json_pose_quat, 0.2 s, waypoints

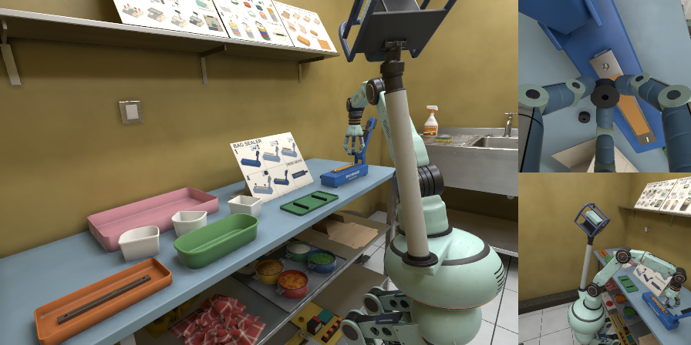R 379 -351 139, 1 1 -100, -49 87 0, 22, tips 0 -18 146, 16 10 146, -17 10 146. Base. Camera -315 979 435, 71 -65 -25, -69 -73 -7
{"arm": {"position": [0.379, -0.351, 0.139], "rotation": [0.004, -0.252, 0.968, 0.004], "gripper": 0.022, "thumb": [0.000, -0.018, 0.146], "index": [0.016, 0.010, 0.146], "middle": [-0.017, 0.010, 0.146]}, "base": [0.000, 0.000, 0.000]}

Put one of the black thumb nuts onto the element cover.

{"arm": {"position": [0.378, -0.351, 0.130], "rotation": [0.004, -0.261, 0.965, 0.001], "gripper": 0.007, "thumb": [0.000, -0.011, 0.143], "index": [0.007, 0.005, 0.142], "middle": [-0.008, 0.005, 0.142]}}
